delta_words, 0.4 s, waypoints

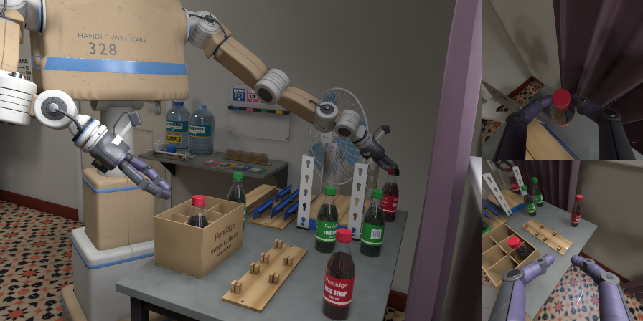R -138 229 730, 77 62 13, 16 1 -99, 26, tips 0 -22 146, 0 21 146. L 509 298 1265, 74 64 19, 25 0 -97, 22, tips 0 18 145, 0 -21 146. Base. Camera 471, 1 22 98, 100 -5 0

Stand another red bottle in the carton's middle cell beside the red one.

R right 0 open 1i500500500 L left 9 up 91 away 2 cw 2 close 14t500480491i500530486 B500500500
